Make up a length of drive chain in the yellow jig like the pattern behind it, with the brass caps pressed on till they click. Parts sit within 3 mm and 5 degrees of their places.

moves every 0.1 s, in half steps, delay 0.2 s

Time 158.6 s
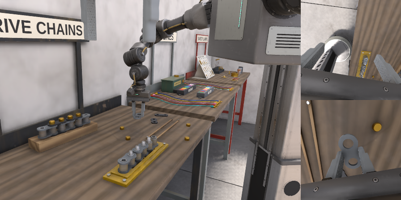C514 R489593516500600500402500520032e501492567 L488501338501600500417500555110e542417313

R532486384498518500500e447518401
R532486382498516498500
R532486384500516498500
R532486386500516500500e454498371
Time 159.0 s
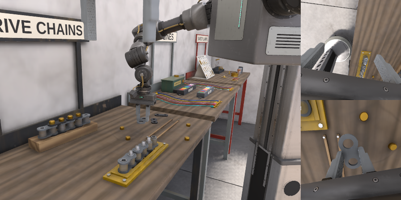C514 R495590492500600499405500532032e489495547 L488501338501600500417500555110e542417313

R529488392500516500500e462490373
R527490400500516500500e470484380
R523498418500514500500e481486398
R517504436500510500500e491494420
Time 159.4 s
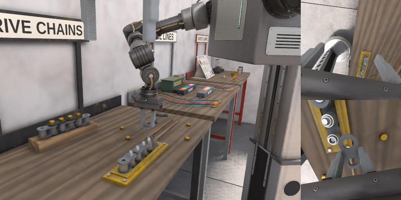C514 R501588470500600500409500542032e482494522 L488501338501600500417500555110e542416313

R513510460e499506452
R508514476498504500500e502512476
Re502508492
hold
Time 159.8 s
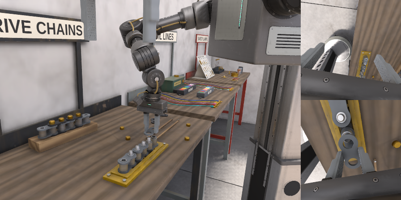C514 R504590461500600500411500547032e481495510 L488501338501600500417500555110e542417313

hold
hold
R500500500
R500504500502500500500
R500508502
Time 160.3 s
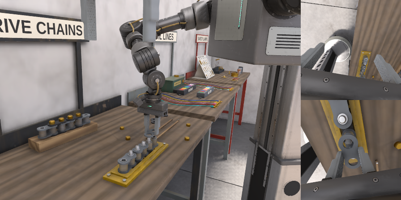C514 R504590460500600499412500547032e481495510 L488501338501600500417500555110e543417313

R500510502
R500510500
R500510500
R502510500
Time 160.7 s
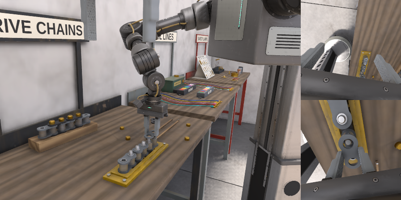C514 R504592461500600500412500547032e481496510 L488501338501600500417500555110e543417313

R502512500
R500510500
R500510500
R500510500
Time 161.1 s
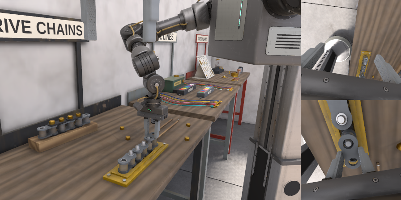C514 R504594460500600500412500547032e482498510 L488501338501600500417500555110e543417313

R500510500
R500500500
hold
hold
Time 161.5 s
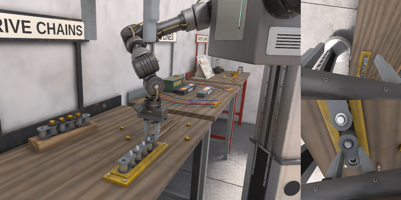C514 R504595460500600500412499547032e482499510 L488501338501600500417500555110e542417313

hold
hold
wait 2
R498500500
R496502502500500498500
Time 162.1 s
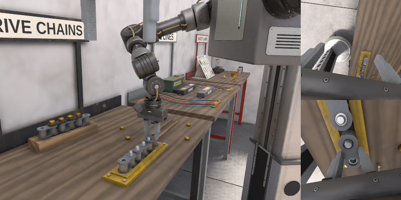C514 R504595460500600500412500547032e482499510 L488501338501600500417500555110e543417313

R496502500
R498500498
R500500498
R502500496
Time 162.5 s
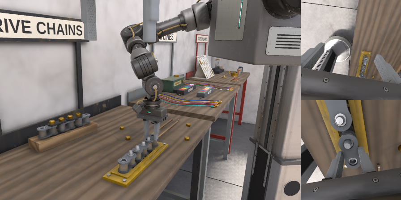C514 R504596460501600500412501547032e482499510 L488501338501600500417500555110e543417313

R504500498
R504498500
R504498504
R502498506
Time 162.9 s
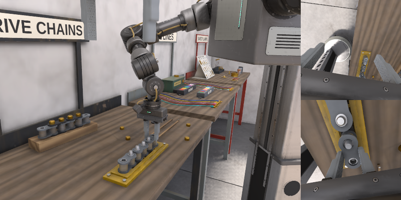C514 R504596460500600500412500547032e482499510 L488501338501600500417500555110e542417313

R500500504
R496500504
R496500502
R496500498
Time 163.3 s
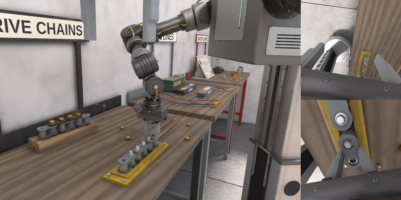C514 R504596461501600500412500547032e482499511 L488501338501600500417500555110e543417313

R498502498
R500506500
R502506500
R502504500
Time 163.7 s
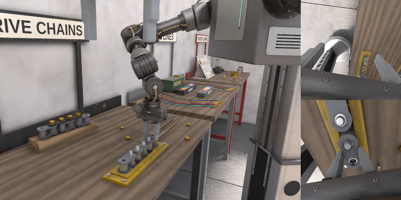C514 R504596460501600500412500547032e482500510 L488501338501600500417500555110e543417313

hold
hold
R500500500500500500512
hold
hold
